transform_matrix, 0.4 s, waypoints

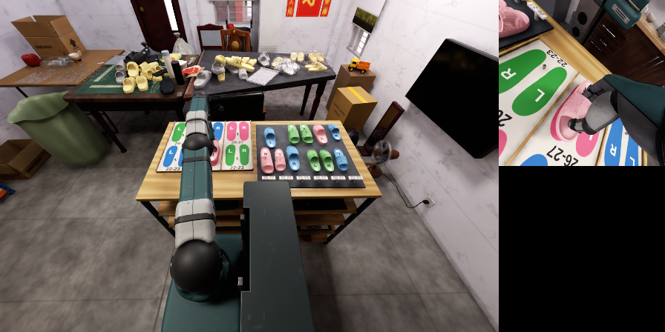R 137 -622 80, -6 -22 -97, -2 98 -22, 31, tips 15 21 124, 20 67 125, 4 66 125. Base. Head -90 50. Camera -60 95 746, 0 -64 -77, -100 0 0
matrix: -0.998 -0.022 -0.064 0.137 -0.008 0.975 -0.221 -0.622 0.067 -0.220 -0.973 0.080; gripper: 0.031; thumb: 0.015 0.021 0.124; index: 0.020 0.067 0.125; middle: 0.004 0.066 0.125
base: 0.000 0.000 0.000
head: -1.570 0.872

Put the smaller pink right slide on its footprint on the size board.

matrix: -0.998 -0.021 -0.061 0.137 -0.007 0.975 -0.221 -0.622 0.064 -0.220 -0.973 0.055; gripper: 0.016; thumb: 0.016 0.032 0.123; index: 0.020 0.061 0.124; middle: 0.004 0.065 0.125
